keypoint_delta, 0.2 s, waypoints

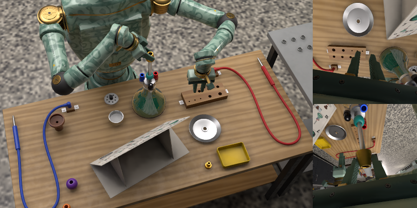R 13 1332 1116, 58 79 20, -35 1 94, 32. L 230 1467 1039, 0 100 0, -99 0 -12, 22. Base. Camera 1719, 3 84 55, 100 -3 0

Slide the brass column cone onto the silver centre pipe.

R500524500496500510503500492 L500500500 B500500500
